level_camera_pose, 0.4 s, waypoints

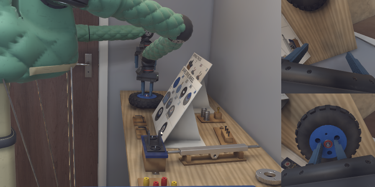R 52 514 2017, 0 100 0, -93 0 37, 34. L 41 410 2248, 0 100 0, -85 0 52, 110. Base. Camera 591, 1 25 97, 100 -3 0
R513628754500600500407500537034 L510602812500600500415500552110 B500500500

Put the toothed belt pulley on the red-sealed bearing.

R515610750500600500408500540073
